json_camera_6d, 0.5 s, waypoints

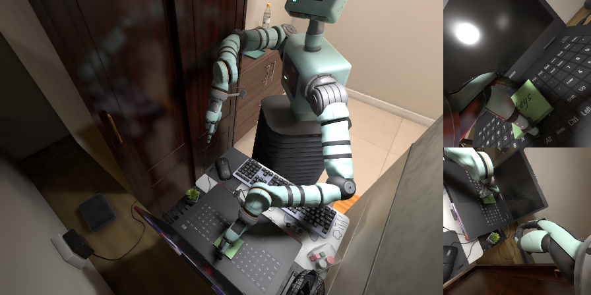R -39 -63 783, -16 61 78, -34 71 -62, 0, tips 27 65 80, 24 92 102, 4 34 54. L 23 326 734, -15 77 62, 62 -41 67, 81, tips 13 12 103, 18 -89 104, 4 -93 105. Camera 836, 2 -67 -74
{"right": {"position": [-0.039, -0.063, 0.783], "rotation": [0.927, 0.365, -0.090, -0.339, 0.707, -0.621], "gripper": 0.000, "thumb": [0.027, 0.065, 0.080], "index": [0.024, 0.092, 0.102], "middle": [0.004, 0.034, 0.054]}, "left": {"position": [0.023, 0.326, 0.734], "rotation": [-0.770, -0.484, 0.415, 0.619, -0.411, 0.669], "gripper": 0.081, "thumb": [0.013, 0.012, 0.103], "index": [0.018, -0.089, 0.104], "middle": [0.004, -0.093, 0.105]}}

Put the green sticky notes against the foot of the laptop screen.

{"right": {"position": [-0.039, -0.063, 0.783], "rotation": [0.927, 0.365, -0.090, -0.339, 0.706, -0.622], "gripper": 0.000, "thumb": [0.028, 0.066, 0.080], "index": [0.024, 0.092, 0.102], "middle": [0.004, 0.034, 0.054]}, "left": {"position": [-0.004, 0.331, 0.693], "rotation": [-0.749, -0.502, 0.433, 0.492, 0.017, 0.871], "gripper": 0.081, "thumb": [0.013, 0.010, 0.104], "index": [0.018, -0.089, 0.104], "middle": [0.004, -0.089, 0.105]}}
